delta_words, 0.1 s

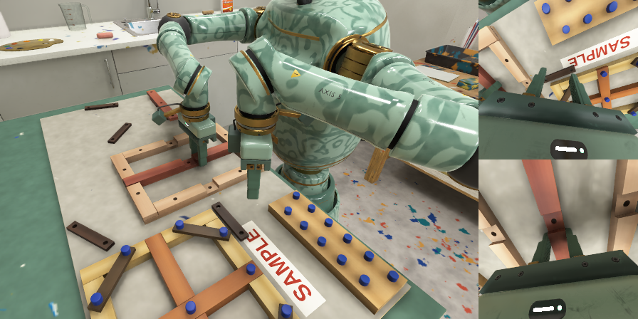R -100 431 582, -1 100 0, -57 0 82, 29. L 30 344 389, 0 100 0, -2 0 -100, 46. Base. Camera 454, 1 60 80, 100 -1 0

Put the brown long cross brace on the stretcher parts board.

R down 1 tipaway 0 close 28 L right 0 B500500500
